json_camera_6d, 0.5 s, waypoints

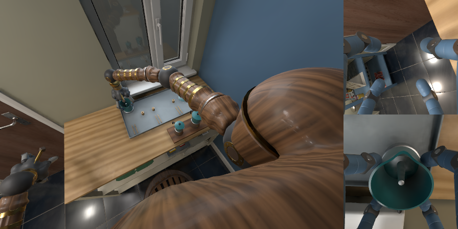R -390 -94 973, 0 55 83, -97 -21 14, 88, tips 0 -53 178, 55 0 178, -1 55 178, -53 0 178. L -758 292 649, -63 12 76, 67 -41 62, 90, tips 0 55 179, 54 0 179, 0 -55 179, -54 0 179. Base. Head -29 57. Camera 859, 0 -55 -84
{"right": {"position": [-0.390, -0.094, 0.973], "rotation": [-0.253, 0.807, -0.533, -0.967, -0.213, 0.138], "gripper": 0.088, "thumb": [0.000, -0.053, 0.178], "index": [0.055, 0.000, 0.178], "middle": [-0.001, 0.055, 0.178], "ring": [-0.053, 0.000, 0.178]}, "left": {"position": [-0.758, 0.292, 0.649], "rotation": [-0.387, -0.904, -0.183, 0.669, -0.412, 0.618], "gripper": 0.090, "thumb": [0.000, 0.055, 0.179], "index": [0.054, 0.000, 0.179], "middle": [0.000, -0.055, 0.179], "ring": [-0.054, 0.000, 0.179]}, "base": [0.000, 0.000, 0.000], "head": [-0.500, 0.986]}

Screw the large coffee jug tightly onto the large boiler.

{"right": {"position": [-0.387, -0.114, 0.936], "rotation": [-0.253, 0.807, -0.533, -0.967, -0.213, 0.137], "gripper": 0.073, "thumb": [0.000, -0.035, 0.173], "index": [0.027, 0.000, 0.170], "middle": [0.000, 0.028, 0.170], "ring": [-0.027, 0.000, 0.170]}, "left": {"position": [-0.758, 0.292, 0.649], "rotation": [-0.387, -0.904, -0.182, 0.669, -0.411, 0.619], "gripper": 0.090, "thumb": [0.000, 0.055, 0.179], "index": [0.054, 0.000, 0.178], "middle": [0.000, -0.054, 0.179], "ring": [-0.054, 0.000, 0.178]}, "base": [0.000, 0.000, 0.000], "head": [-0.500, 0.986]}
